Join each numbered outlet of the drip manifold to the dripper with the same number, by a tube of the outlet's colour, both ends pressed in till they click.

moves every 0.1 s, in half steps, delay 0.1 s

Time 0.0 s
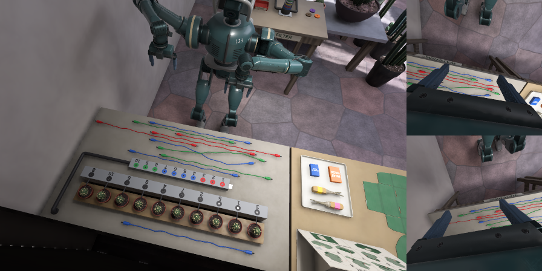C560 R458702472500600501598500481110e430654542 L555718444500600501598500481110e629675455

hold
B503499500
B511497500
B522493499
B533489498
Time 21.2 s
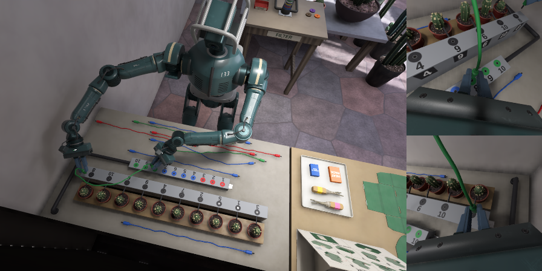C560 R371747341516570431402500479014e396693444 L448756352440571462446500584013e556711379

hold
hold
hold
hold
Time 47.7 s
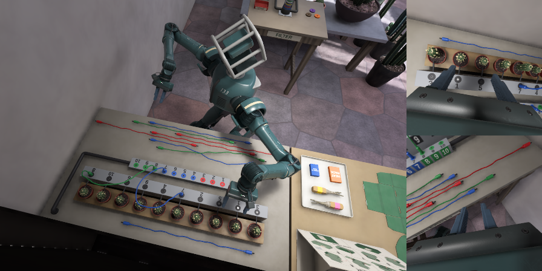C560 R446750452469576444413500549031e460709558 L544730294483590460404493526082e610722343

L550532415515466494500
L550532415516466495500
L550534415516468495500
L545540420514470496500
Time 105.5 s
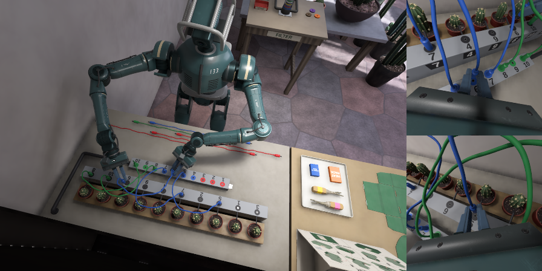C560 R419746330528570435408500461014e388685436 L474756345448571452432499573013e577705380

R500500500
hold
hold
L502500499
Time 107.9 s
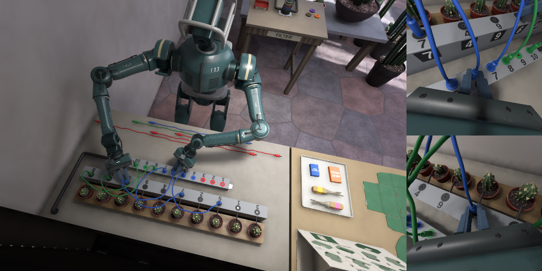C560 R420755332527571435408499461014e389688434 L475765348447570452433501574013e576711381

hold
L505548504510498489500
hold
hold
R496536505508500502500 L504532502506500494500
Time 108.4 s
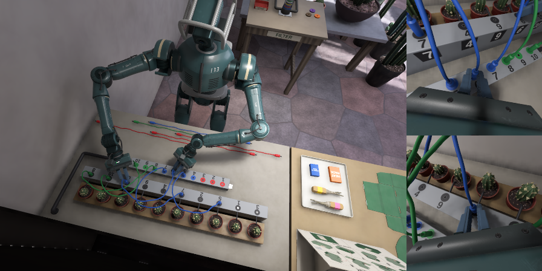C560 R420755332527571435408499461014e389688434 L475765348447570452433501574013e576711381

R497518502504500500500 L503514501503500498500
R498506501502500499500 L503506501502500499500
R498498501 L503498501500500500500
hold
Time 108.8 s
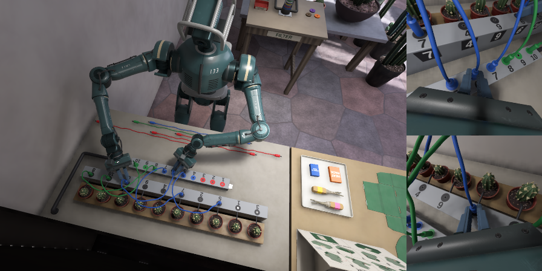C560 R420755332528571435408500461014e388688436 L475765348447570452433500574013e577711381

R498496501 L503496501
hold
hold
L501498502
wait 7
R498496501500500500510 L500498500500500500510
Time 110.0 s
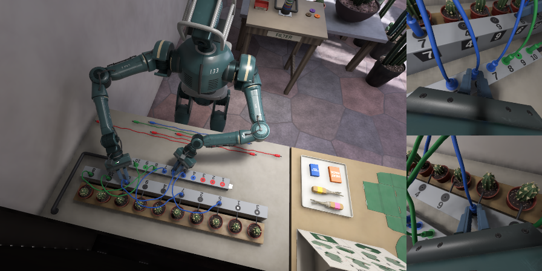C560 R420755332527571435408500461014e388688435 L475765348447570452433500574013e577711382

R498496501500500500509 L500500500500500500509
hold
L501502502
hold
R498490508 L509488507
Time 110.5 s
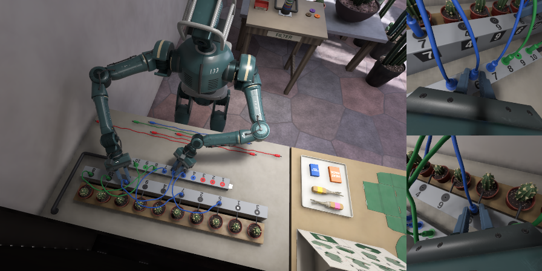C560 R420755332527571435408500461023e388688436 L475765348447570452433500574022e577711382

R492472521 L519470517501500497500
R484452535504496507500 L523460523501504490500
R477440544514490515500 L519462528504510479500
R473436549519488521500 L516468530508514470500
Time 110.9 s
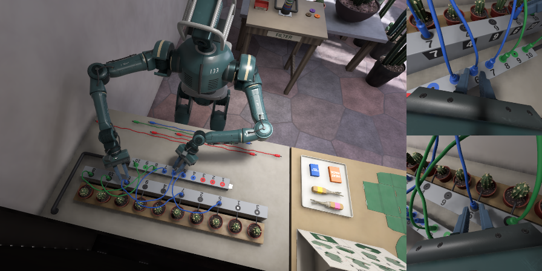C560 R417747337526573437409497459023e385683442 L478759352449573453434503575022e580704381

R472436551521486524500 L514470531510516466500
R467446559524484525500 L514470531510516466500e472438491
R462460565524484525500 L515470529507516465500
R457478572524484525500 L515474529507518465500
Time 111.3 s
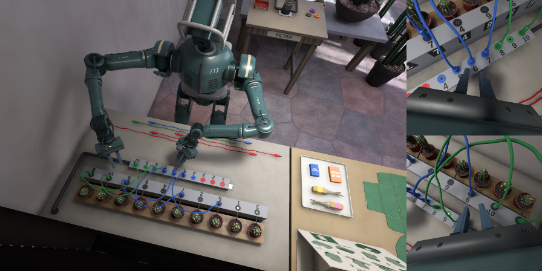C560 R411736347519585450414490450023e384677447 L481753358462584462444511582022e577695379

R454492579523484528500 L515476529510516466500
R451502582525484527500e490488538 L516482530510516466500
R449506583524484525500 L517490532507516465500
R449510583524484525500 L518500534507516465500
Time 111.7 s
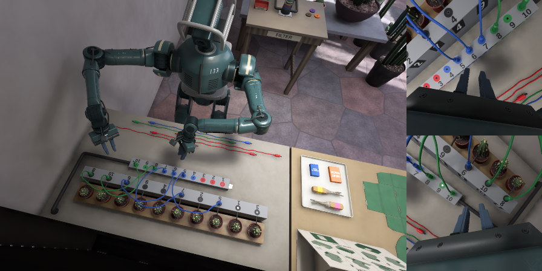C560 R402733363506594467424483438023e382674454 L484747364480594472458518589022e570686378

R449516583525486527500e487520540 L518506534508516467500
R449520579523486528500 L518514534508516467500
R451526578522484526500 L519520533507516465500
R452532575524484525500 L520524534507516465500
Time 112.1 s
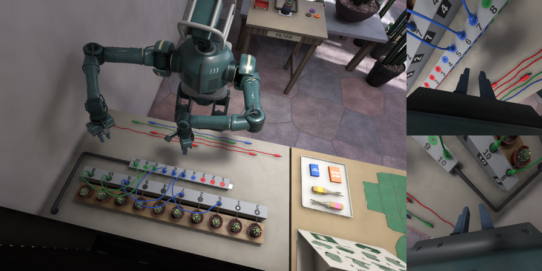C560 R390736381489598483435480427023e379677463 L488749371501598479474521594022e562683379

R453540574524486525500 L519524535508516467500
R455544573524486525500 L519524535508516467500
R455544573524484525500e493538532 L519524535507516465500
R454544571523484528500 L520524534507516465500
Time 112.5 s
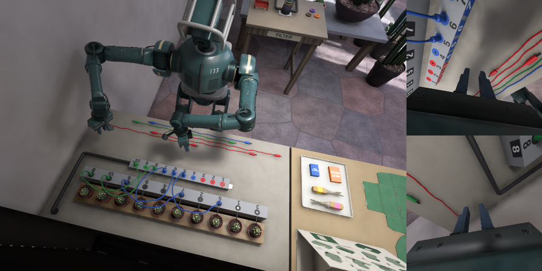C560 R380744397472596497448482417023e377682471 L492753379523596483491519598022e552684380

R452544572523486528500 L518522534509516464500
R456542570522486526500 L518522534510516466500e449504516
R456542570524484525500 L518522534508516467500e445492521
R453542570522484526500 L518520534506516466500
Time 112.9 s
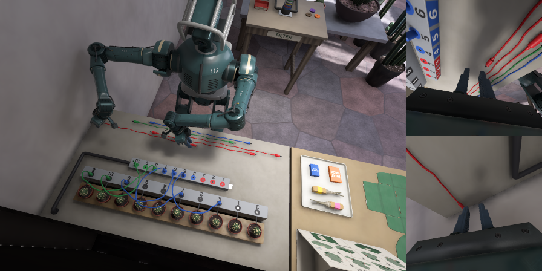C560 R369754414451587509463489408023e376690480 L497759387548587485509511599022e539685384

R453542570522486526500 L518520534507516465500
R459538564520486523500 L517518529508514470500
R468530552518488519500 L514516524506512475500
R480520533513492513500 L509510515504508484500
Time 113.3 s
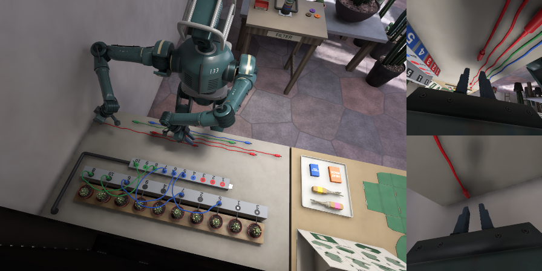C560 R359762428435574515475498403023e377693487 L500763394565574483522503598022e530689387

R492508514 L502504508
hold
R500500500
hold
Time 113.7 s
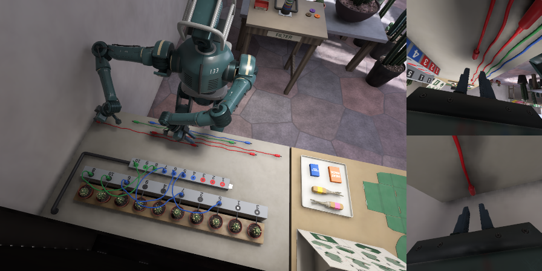C560 R357764431431571516477500403023e377694488 L501764395568571483525500597022e528690388

R499514498498502501500 L501514497
R498532497 L502536492
R498544497 L499548491
R499544498 L499544494
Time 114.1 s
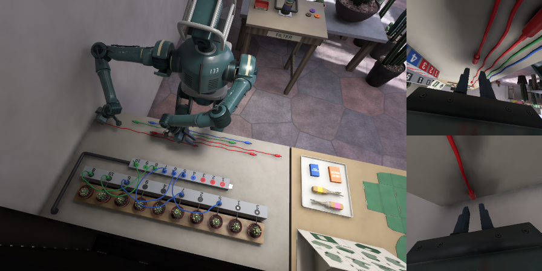C560 R357768430431571517476500403023e377693485 L501769394568571483524500597022e528692388

R502532499 L499532498500498500500
R502514499e500506493 L498516497
R500506500e503506501 L500506496500500500500
R500506500e503504501 L500504496
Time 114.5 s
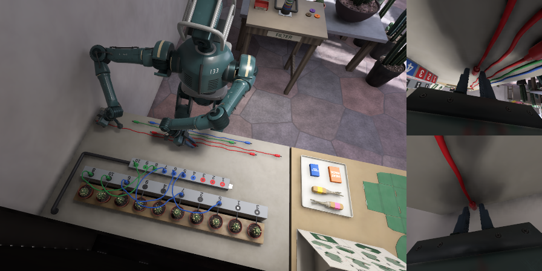C560 R357774430431571517476500403023e376693481 L501774393569571483524500597022e527697389

R500508500e502502496 L499506498
R500510500e501502495 L500510500
R500508500e502504496 L500508500
hold
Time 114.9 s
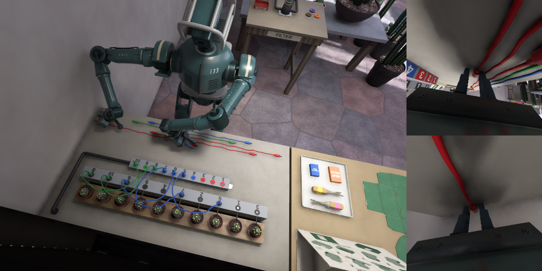C560 R357776430431571517476500403023e376694480 L501776393569571483524500597022e527698389

hold
R499502498500500500478 L500502500500500500478
hold
hold
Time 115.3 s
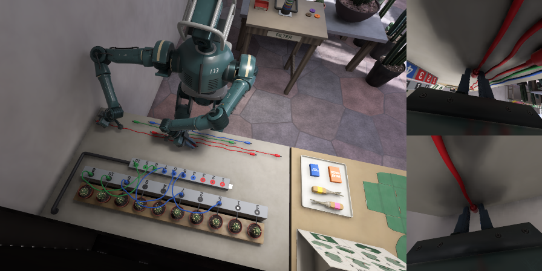C560 R357776431431570517476500403017e376695480 L501776393569571483524500597015e526698390

hold
hold
R502486496498500497500 L501486497500500504500
R509458492495502491500 L501458495501498509500
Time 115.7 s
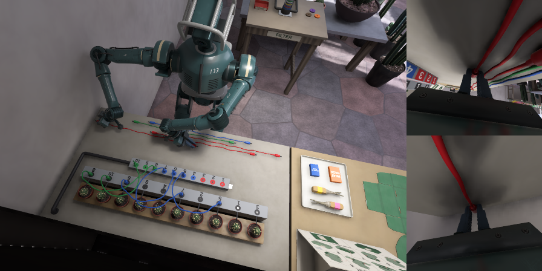C560 R357776430431571517476500403013e376695480 L501776393568571483524500597013e526698390

R530442480491504485500 L518442483499496517500
R559444458487506478500 L542444466499494526500
R577452441486506473500 L558452449499492531500
R584458434485506471500 L566458442500490532500
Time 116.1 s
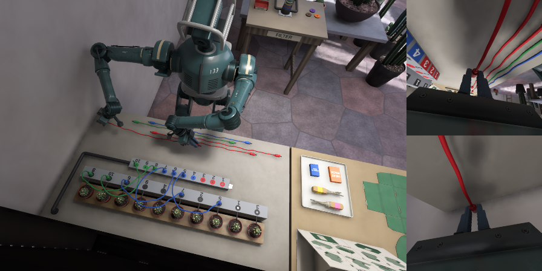C560 R366764424442580513472496404013e377693484 L507765388557581485521504598013e538688384

R586464433484508470500 L566462442500492532500
R586464433484508470500 L567464444500492532500
R588462432485508471500 L568464441499492531500
R588462432485508471500e504480449 L568462441499492531500
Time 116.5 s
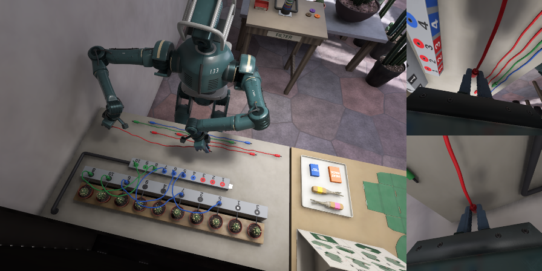C560 R387755408464593506465492407013e376691472 L523756374535593488512508599013e575677380

R589464434484506470500e505478450 L568462441500492532500
R590464435484506470500e506482455 L568464441500492532500
R593466438483508471500e509484453 L567466440499492531500
R597470440483508471500 L566468438500490532500
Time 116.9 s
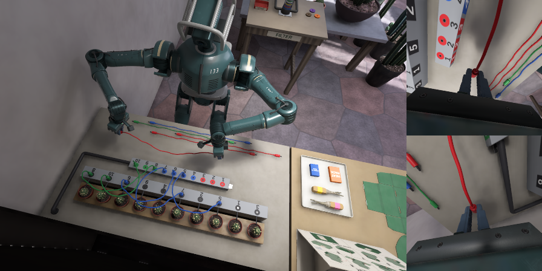C560 R404748396482598498459491409013e377687464 L536748364515598489505510599013e596676386

R599472444484506470500 L566472438500490532500
R602474449485506471500 L563474437500492532500
R604478452485506471500 L562478436500492532500
R608480455484506470500 L562480436499492533500e551514542
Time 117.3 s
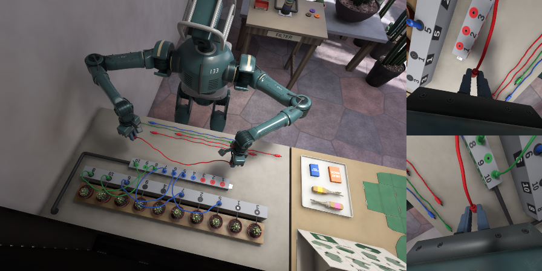C560 R426742385503599488452491413013e380685454 L550742350491599490496510599013e615679397

R609482456483508471500 L560482437498492532500
R609480456483508471500 L559478435499492531500
R607480457484506470500e522498455 L559480435500492532500
R607480457484506470500e521498457 L559480435499492533500
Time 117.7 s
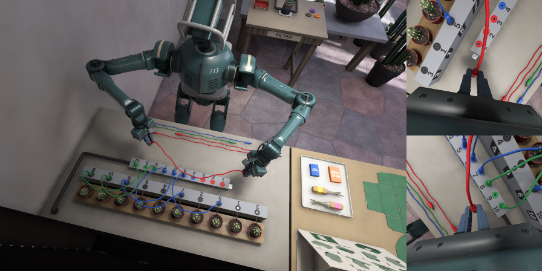C560 R452738375526593475445493417013e385685442 L564738335465593488486508599013e624684405

R607478457483508471500 L562480436500492532500
R607478457483508471500 L560478437500492532500
R606482456484510472500 L553482436499490531500
R606488456485514474500 L547490435498486529500
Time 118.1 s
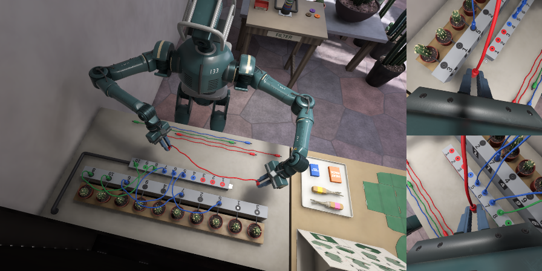C560 R473734367541584464439496421013e390686434 L576734323447584485479504598013e624687404

R603498458488520479500 L532502437498478524500
R595510460489528486500 L515514440497470518500
R586522465489534490500 L500524444497464511500
R577530469491538493500e576520436 L489532451499462505500
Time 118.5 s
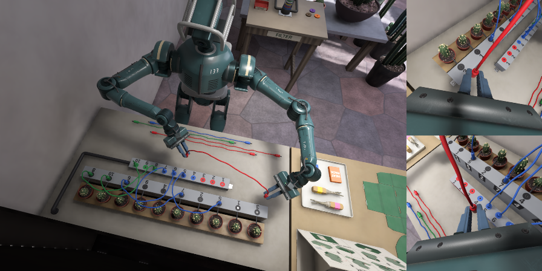C560 R497735358544574448424499435013e404690417 L582736308439573471458501591013e620692399

R567548467495538496500 L482536457499464505500
R560568467496532498500 L482534462499468505500
R550580459496526498500 L484532465499474503500
R537578445496522498500 L486528469498480501500
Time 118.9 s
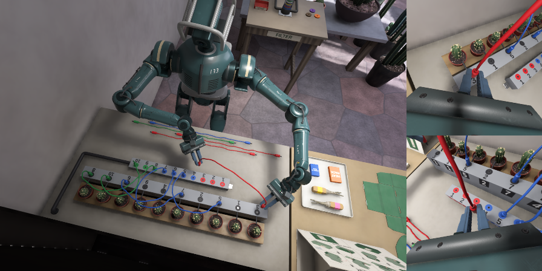C560 R511748351532571438411500454013e422699407 L578743300445571457438500579013e618694398

R518556436499516498500 L487522475498486501500
R501526432500510500500e535508489 L493516483501490502500
R494506447 L495508491
R495500475 L498502497
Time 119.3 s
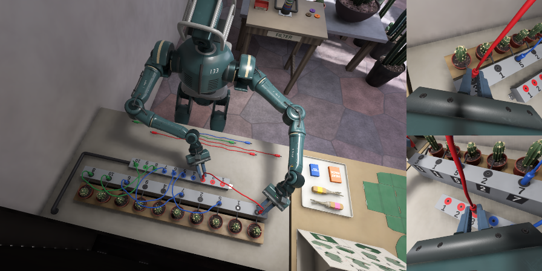C560 R513755338527571435408500462013e431704404 L576747296448571452432500573013e615695395

hold
hold
hold
hold
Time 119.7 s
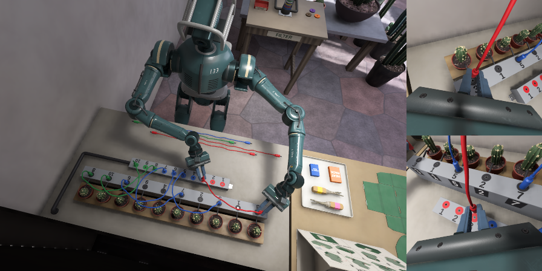C560 R513756337527571435408500462013e431704404 L576747295448571452432500574013e615696395

hold
hold
hold
hold
R504508511 L502508508498500501500
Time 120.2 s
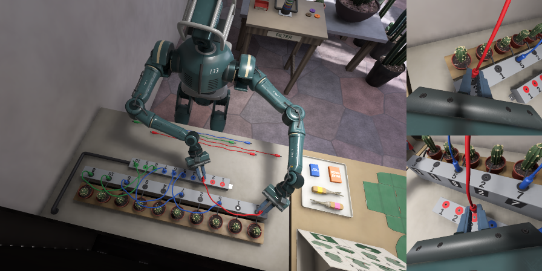C560 R513756337527571435408500462013e430704404 L576747295448571452432500574013e615696395

R509518523 L506514515497500502500
R508522518 L505518513
R504518507 L501518506499500503500
R500518500 L498518501
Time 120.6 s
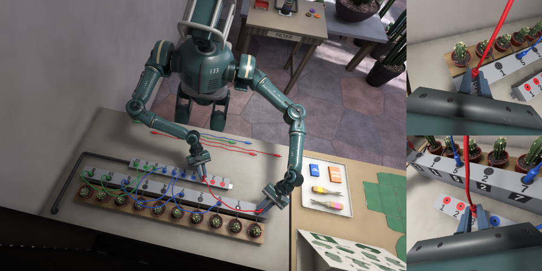C560 R514758340527571435408500462013e431706404 L577749298447570451432500574013e617697397

R500520500 L500520500
R500528500501500502500 L500530500501500497500
R498538501504500502500 L503542501504500495500
R498550501509500504500 L504558502507500491500
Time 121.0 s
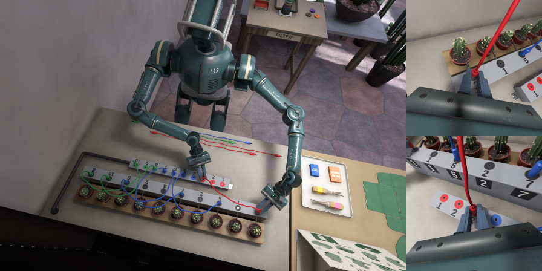C560 R514763341527571434408499462013e432709405 L577753298447569451432500573013e616699397

R498556504512500505500 L506568503510500489500
R498558504514500504500 L506570503
hold
hold
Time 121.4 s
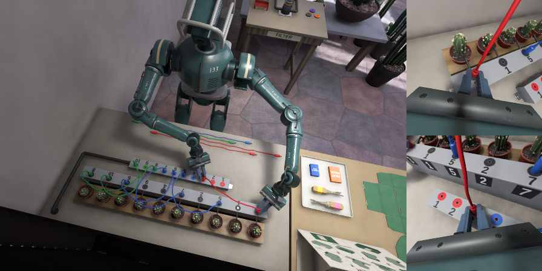C560 R514765341527571435408500461013e432710405 L577755298448570450432501573013e615701396

hold
hold
hold
hold
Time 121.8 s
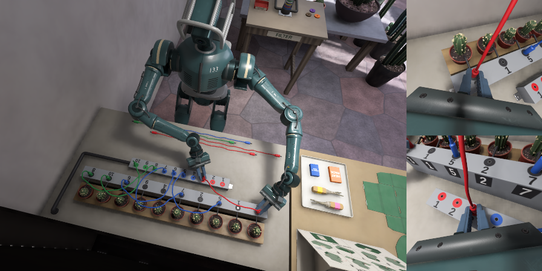C560 R514765341527571435408500461013e432710405 L577755298448570450432501573013e615701396

hold
hold
hold
hold
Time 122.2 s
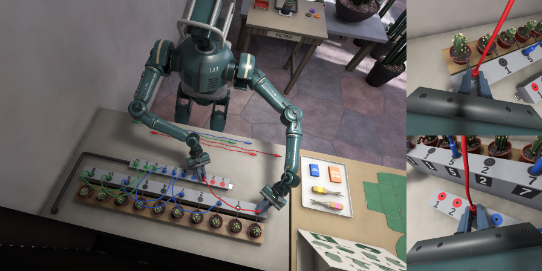C560 R514765341527571435408500461013e432710405 L577755298448570450432501573013e615701396

hold
hold
R499532503509500504500 L504540502507502496500e497496499
R500516500504500502500 L503520501504502500500e502492499
R500506500501500502500 L503508501503500501500e504494500
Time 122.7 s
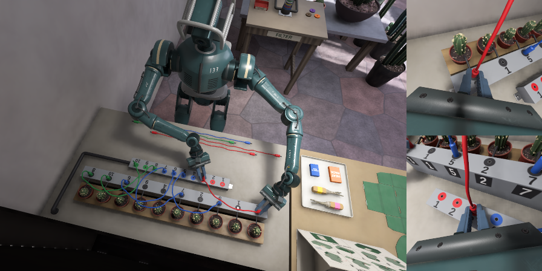C560 R514765341527571435408500461013e432710405 L577755298447569451432501573013e616699397

R500500500500500500500 L502500499502500499500e502500499
R500498500e501490497 L502498499e499498503
L502498499500500500500e498496497
Le498494497
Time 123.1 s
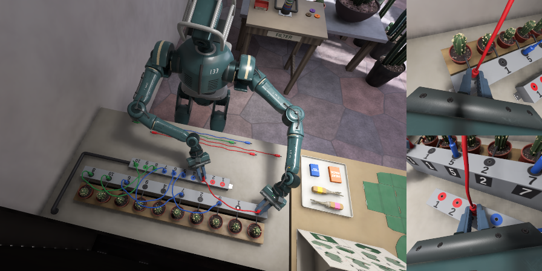C560 R514765341527571435408500461013e431710405 L577755298447570451432500573013e617699397

hold
hold
R500498500500500500510 L502498499500500500510
R500498500500500500509 L502498499500500500509
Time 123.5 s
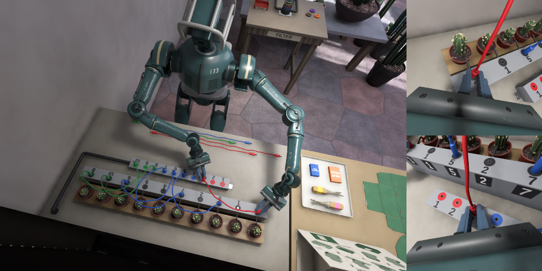C560 R514764340527571435408500461019e431709405 L577755298447569451432500574016e616699397

hold
hold
R499500503 L501498502
R494484513 L510482513
R486466527502498503500 L519464521500502496500
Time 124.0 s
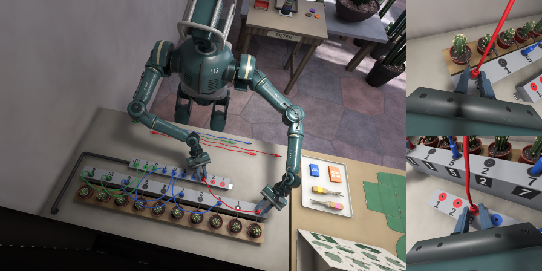C560 R514764341527571435408500461022e431709405 L577755298447569451432500574022e616698397

R473460541509494511500 L518450531504506486500
R463464547516490519500 L510442533506510475500
R457468549520486523500 L505440536508514470500
R455468550522484526500 L505444539508516467500
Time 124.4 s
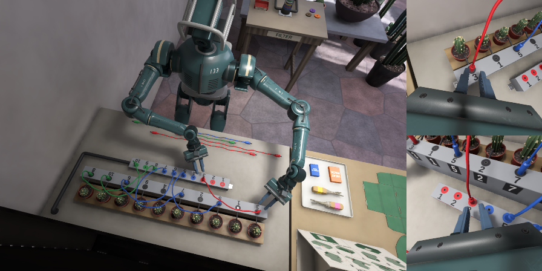C560 R509756348524576440410495458022e425702406 L580745303452575455436505576022e622691401

R453468551523484528500 L506454545509516464500
R452470552525484527500e482444508 L507464551509516464500e505478504
R450476553525484527500 L506478561510516466500e511474514
R450482553523484528500 L506492569508516467500e515472521
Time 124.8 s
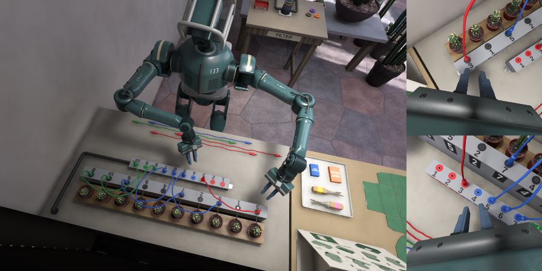C560 R498750359515588456417486446022e420690407 L581734313468588465448514584022e623683403

R450492553523484528500 L504500574508516467500
R448502554525484527500 L505508576510516466500
R447508552524484525500 L504512574509516464500
R447516555522484526500 L505516571509514464500
